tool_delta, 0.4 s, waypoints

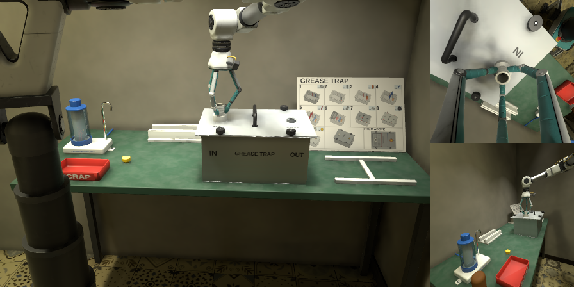R 11 391 1222, -3 100 1, -100 -3 -5, 24, tips 0 -18 198, 16 10 198, -16 10 198. Base. Camera 610, -1 39 92, 100 1 0

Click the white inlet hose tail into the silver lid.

R501500516500500500506t500531487i461477479m539477479 B500500500
